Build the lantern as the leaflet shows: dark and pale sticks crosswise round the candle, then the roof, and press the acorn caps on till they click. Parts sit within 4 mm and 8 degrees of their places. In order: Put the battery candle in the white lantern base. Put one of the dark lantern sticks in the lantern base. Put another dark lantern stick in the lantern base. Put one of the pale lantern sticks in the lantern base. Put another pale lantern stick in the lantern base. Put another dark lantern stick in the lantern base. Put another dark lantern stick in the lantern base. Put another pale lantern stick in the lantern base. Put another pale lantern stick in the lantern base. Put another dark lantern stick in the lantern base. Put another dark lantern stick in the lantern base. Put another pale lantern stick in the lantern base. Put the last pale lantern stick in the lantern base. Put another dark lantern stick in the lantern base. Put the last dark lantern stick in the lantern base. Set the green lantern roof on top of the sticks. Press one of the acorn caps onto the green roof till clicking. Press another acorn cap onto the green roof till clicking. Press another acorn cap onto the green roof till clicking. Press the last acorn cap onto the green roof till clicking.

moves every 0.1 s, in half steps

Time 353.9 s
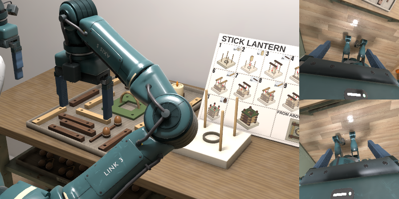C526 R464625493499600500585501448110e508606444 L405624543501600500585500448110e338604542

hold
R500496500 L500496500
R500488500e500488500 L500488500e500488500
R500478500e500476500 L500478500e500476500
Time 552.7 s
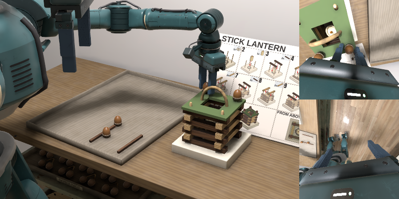C526 R468576446500600501491501400110e419556403 L542660592500600500454500589036e475613625

L500464500
L484450502
L455454509
L430478518500502502500e454490553
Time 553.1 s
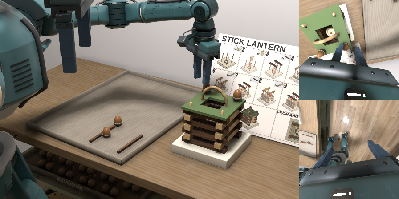C526 R468576446500600501491501400110e419556402 L536650593501600500454500589036e473610629

L413512522e437500563
L409538522500502502500e431508561
L409552520500502500500e427510556
L413556520500502500500e428504550
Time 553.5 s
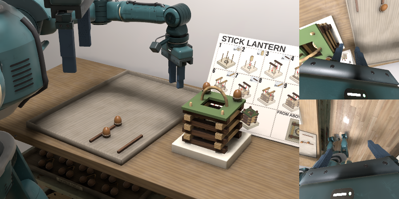C526 R468576446500600501491501400110e419556402 L519657597501600500455500589036e459611642

L415558519500502502500
L415558519500502502500
L417558519
L417558521498502502500
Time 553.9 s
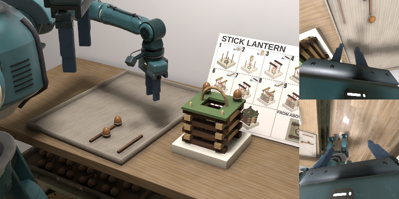C526 R468576446500600501491501400110e419556403 L499671602500600500456500590036e444610650

L415560521498504502500
L415556521500504500500
L415552519
L424540518
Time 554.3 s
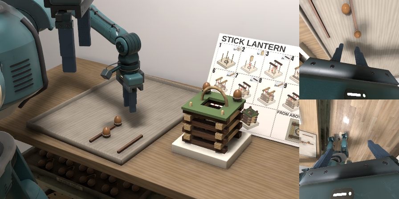C526 R468576446500600501491501400110e419556403 L481683606500600500458500591036e430605655

L438528513
L461514510500502500500
L483506504
hold
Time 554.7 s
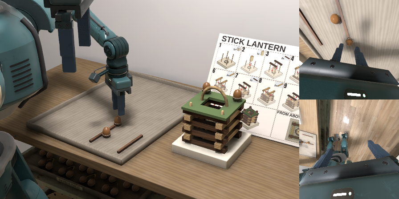C526 R468576446500600501491501400110e419556403 L474686608500600500459500591036e424601656

hold
L500500500
L498508500
L494524499
L494534499
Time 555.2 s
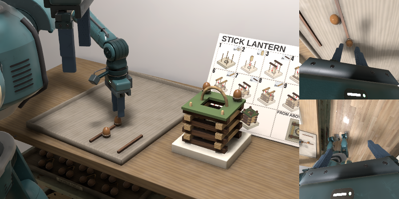C526 R468576446500600501491501400110e419556403 L473688608500600500459500591036e425602656

L496536500
L498536500
L500532500
L500522500
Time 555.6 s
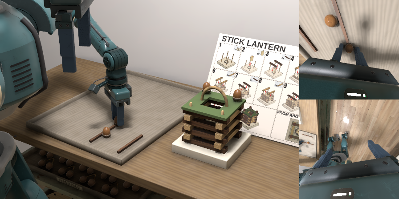C526 R468576446500600501491501400110e419556403 L473695608500600500459500591036e427605655

L500510500
L500502500
hold
L500500500500500500464
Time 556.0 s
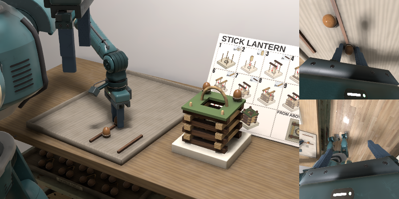C526 R468576446500600501491501400110e419556403 L473697608500600500459500591036e427606655

hold
hold
hold
hold
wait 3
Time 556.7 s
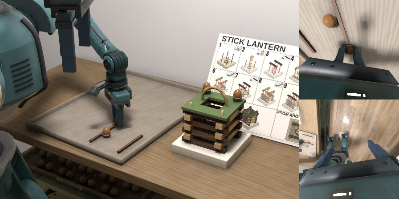C526 R468576446500600501491501400110e419556403 L473697608500600500459500591025e427606655

L502472498
L507442495500504500500
L520420486500510500500
L535408476500516502500
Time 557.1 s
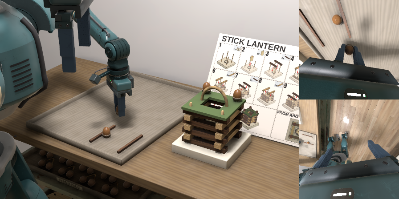C526 R468576446500600501491501400110e419556403 L476684606501600500463500593025e426603656

L548408467500518502500
L557414460500518500500
L566424453500518500500
L572432448500518500500e588524472
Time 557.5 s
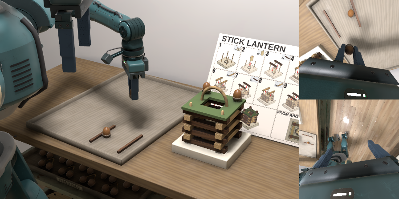C526 R468576446500600501491501400110e419556403 L488666597500600500476500597025e435607653

L579440444500518502500e595520464
L583448443500520500500
L583460439500520500500
L587468439500518500500
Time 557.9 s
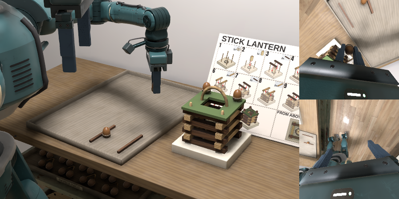C526 R468576446500600501491501400110e419556403 L506656584499600500491500600025e456611643

L589480438500518500500
L588494437500518498500
L570506449500514498500
L552512464500510498500
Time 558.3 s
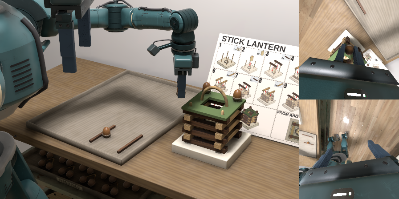C526 R468576446500600501491501400110e419556403 L523654572499600500502500600025e473613628

L526512483
L509506495498502498500
hold
hold
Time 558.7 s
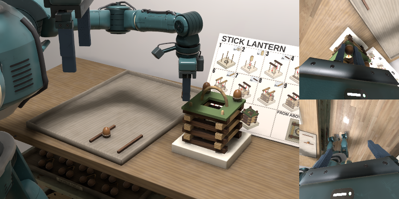C526 R468576446500600501491501400110e419556403 L525655571500600500504500600025e475614626

L510504499
L518508500
L516508500
L510508501
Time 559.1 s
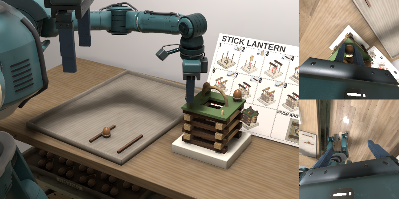C526 R468576446500600501491501400110e419556403 L528657571500600500504500600025e476614624

L506510501
L504512500
L500512500
L500510500
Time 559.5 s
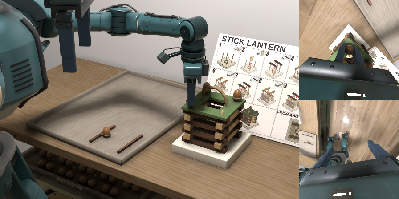C526 R468576446500600501491501400110e419556403 L528659571500600500504500600025e476615624

L500506500
hold
hold
L500506500
L500512500
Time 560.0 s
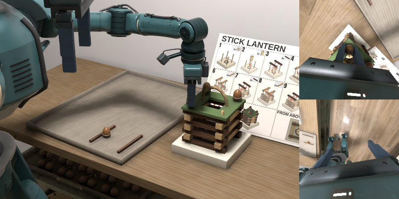C526 R468576446500600501491501400110e419556403 L528660571500600500504500600025e476616624

L500514500
L500520500
hold
hold
L498508500
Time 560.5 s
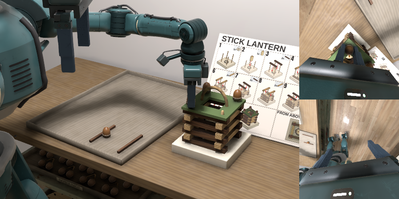C526 R468576446500600501491501400110e419556402 L528660571501600500504500600025e476616624

L498498500
L498496500
hold
hold
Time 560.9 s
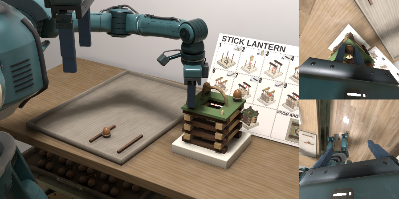C526 R468576446500600501491501400110e419556403 L528660571500600500504500600025e476616624

L498496500500500502514
L498496500500500502511
L500496500500500500500
hold
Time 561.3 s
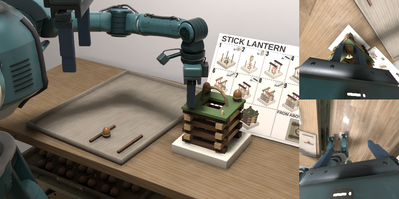C526 R468576446500600501491501400110e419556403 L528660571500600500504500600036e476616624

L502486500
L500462500
L479454506500506500500
L442470516500514500500
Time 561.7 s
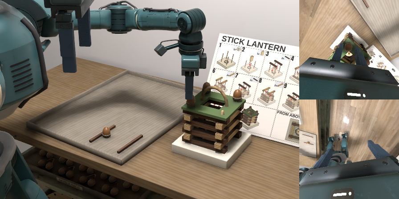C526 R468576446500600501491501400110e419556403 L525653572500600500507500600036e476613625

L415498527500520500500e454494555
L404524530500522500500e441500562
L404542528500524502500e437504557
L405550526500524502500
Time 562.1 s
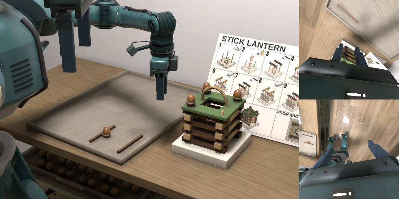C526 R468576446500600501491501400110e419556403 L505658578501600500524500597036e464613637

L407554526500524502500
L409556526500524502500
L411558526500524502500
L411560526500524502500
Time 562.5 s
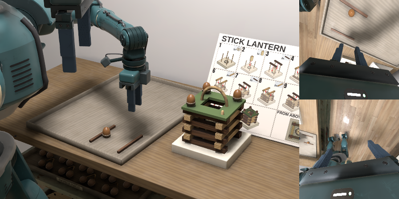C526 R468576446500600501491501400110e419556403 L485671583500600500541500591036e449613647

L415560525500524500500
L415562523500524500500
L425556522500522502500
L442544518500516502500
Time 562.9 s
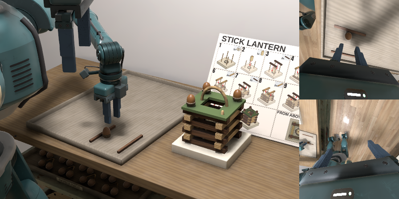C526 R468576446500600501491501400110e419556403 L469683588500600500555500583036e436611653

L463528510500510500500
L483512504
hold
hold
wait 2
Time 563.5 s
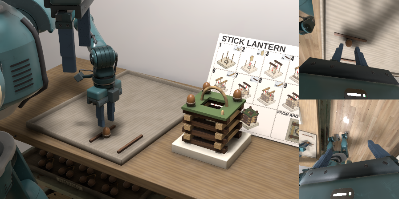C526 R468576446500600501491501400110e419556403 L465686589500600500558500582036e433609654

hold
L502502500
hold
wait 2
L498514500
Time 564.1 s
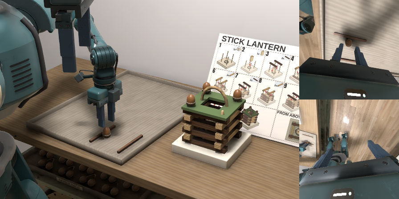C526 R468576446500600501491501400110e419556403 L465686589500600500557500582036e433610654

L498530500
L498538500
L498538500
L498534500
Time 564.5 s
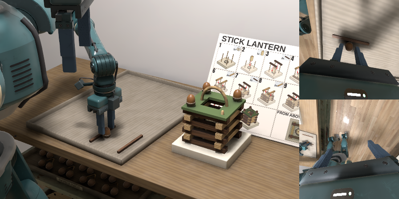C526 R468576446500600501491501400110e419556403 L465692589500600500557500582036e435613653

L498528502
L500516500
hold
L500500500
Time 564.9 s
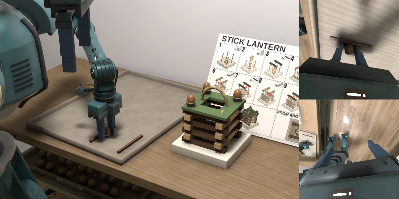C526 R468576446500600501491501400110e419556403 L465697589500600500557500582036e435614652

L500500500500502500464
hold
L500500500500500500500
hold
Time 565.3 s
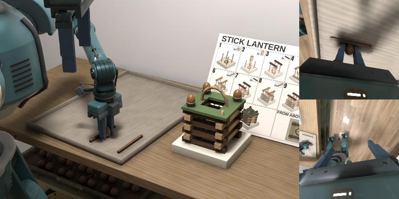C526 R468576446500600501491501400110e419556403 L465697589500600500558500581025e435614652

hold
hold
L504472498500498500500
L513442495500496500500
L530420487500490500500
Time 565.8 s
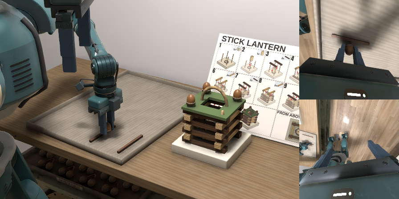C526 R468576446500600501491501400110e419556403 L466691589500600500557500582025e435612653

L548412481500486500500
L563412475500484500500
L572418472500482502500e559506478
L578422470500482502500e570504470
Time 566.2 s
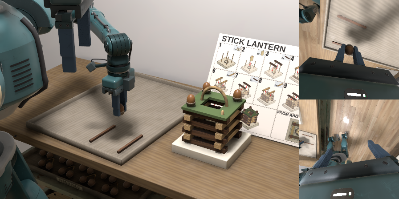C526 R468576446500600501491501400110e419556403 L478672584500600500547500588025e443612650

L582428469500482500500
L584434467500482498500
L586440465500482500500
L593444464500482500500
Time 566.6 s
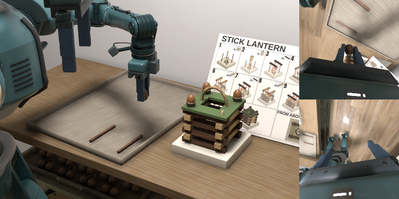C526 R468576446500600501491501400110e419556402 L496657577499600500534501594025e459613641

L595452462500482498500
L599458461500482498500
L599468461500484498500
L603482461500484498500e560484428
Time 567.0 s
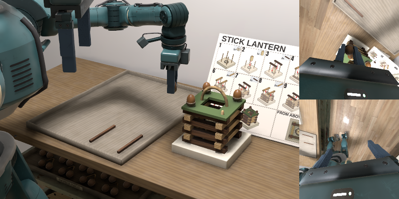C526 R468576446500600501491501400110e419556402 L514649569499600500523501597025e474612627

L605496461502482498500
L601516463500482498500
L595534464500484498500
L576544472500486498500
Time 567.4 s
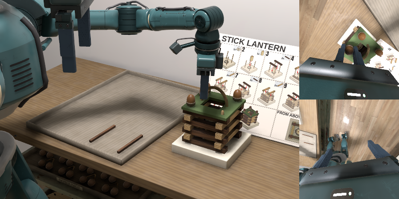C526 R468576446500600501491501400110e419556402 L539650560499600500509501600025e485610610

L550542481500490496500
L525528493
L508510499500498498500
L502502502
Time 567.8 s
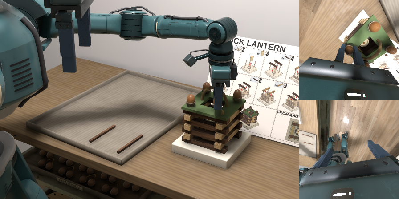C526 R468576446500600501491501400110e419556402 L545656557500600500504500600025e487612604

hold
L502502500
L510504499
L518506498
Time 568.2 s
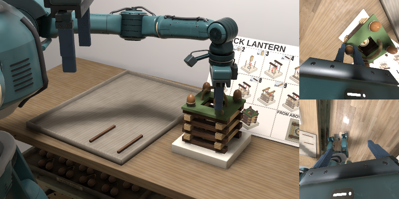C526 R468576446500600501491501400110e419556402 L546656558500600500504500600025e487612603

L518506498
L512506499
L506508501
L504510500
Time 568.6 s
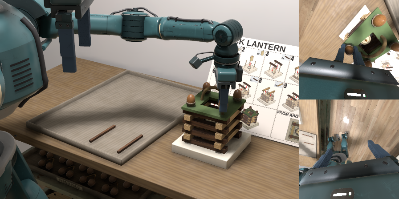C526 R468576446500600501491501400110e419556402 L549657557500600500504500600025e488612600

L502514500
L500512500
L500508500
hold
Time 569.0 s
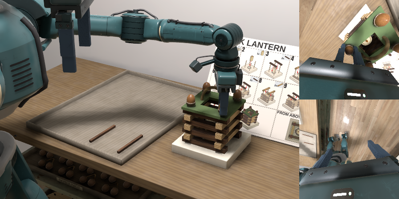C526 R468576446500600501491501400110e419556402 L549660557500600500504500600025e488613600

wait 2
L500506500
L500512500
L500516500
L500520500
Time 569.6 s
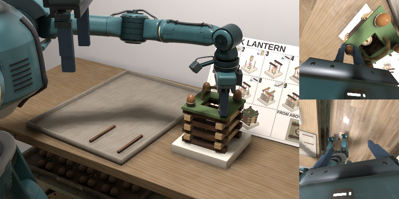C526 R468576446500600501491501400110e419556402 L549660557501600500504500600025e488613600

L500520500
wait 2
L500508500
L500498500
L500496500
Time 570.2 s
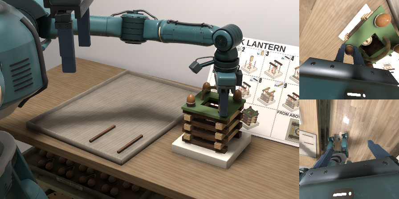C526 R468576446500600501491501400110e419556402 L549660557500600500504500600025e488613600

hold
hold
L500496500500500500515
L500496500500500500511
